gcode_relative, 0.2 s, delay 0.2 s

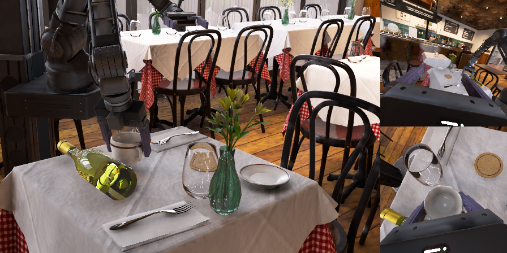R 317 -494 817, 7 38 -92, 98 -19 0, 88. L 417 109 1059, 37 -92 -7, -93 -37 -1, 110. Camera 550 -1591 1261, -7 94 -32, 100 8 3

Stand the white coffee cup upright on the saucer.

T1 G91 G1 X0.7 Y-0.3 Z0.5 A0.0 B0.0 C0.0 S74.0
T2 G91 G1 X0.2 Y-0.2 Z-0.1
